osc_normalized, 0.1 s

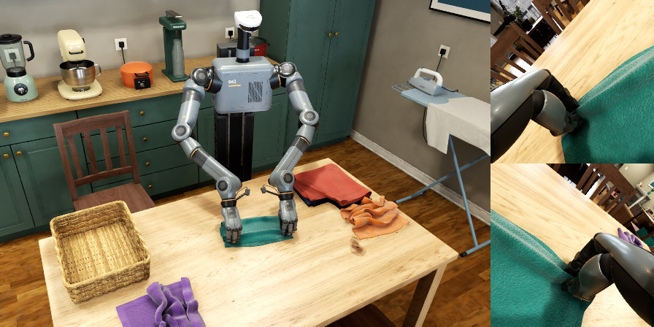R 709 -174 776, 1 -1 -100, 100 0 1, 7, tips 16 27 124, 24 51 125, 6 52 126, -13 49 121. L 709 38 776, 2 0 -100, -100 1 -2, 6, tips 18 -29 124, 24 -51 125, 6 -52 125, -13 -49 121. Base. Camera 1930 -471 1915, -82 22 -53, 24 97 3

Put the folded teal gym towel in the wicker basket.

[0.000, 0.000, 0.025, 0.000, 0.000, 0.000, 1.00, 0.000, 0.000, 0.000, 0.000, 0.000, 0.000, 0.000, 0.000, 0.000, 0.000, 0.000, 0.000, 0.000, 0.000, 0.019, 0.000, 0.000, 0.000, 1.00, 0.000, 0.000, 0.000, 0.000, 0.000, 0.000, 0.000, 0.000, 0.000, 0.000, 0.000, 0.000, 0.000, 0.000, 0.000]
